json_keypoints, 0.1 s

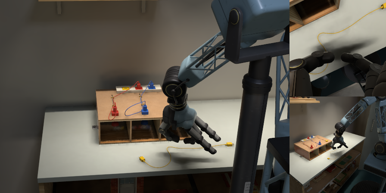R 519 166 72, 20 -19 -96, -54 -84 5, 14, tips 0 -20 158, 30 125 157, 0 17 160, -30 123 159. Base. Camera -853 616 985, 87 -20 -45, -21 -98 2
{"arm": {"points": [494.7, 188.5, 187.8, 527.7, 180.2, 71.5, 509.6, 151.7, 73.3], "thumb": [0.0, -19.6, 157.9], "index": [30.3, 124.5, 157.2], "middle": [0.0, 17.4, 160.4], "ring": [-30.3, 122.5, 159.0]}, "base": [0.0, 0.0, 0.000]}

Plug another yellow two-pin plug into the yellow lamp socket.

{"arm": {"points": [512.1, 141.0, 189.6, 539.2, 122.6, 72.9, 512.8, 101.1, 75.2], "index": [30.3, 124.5, 157.3], "middle": [0.0, 17.6, 160.4], "ring": [-30.3, 125.3, 156.3]}}
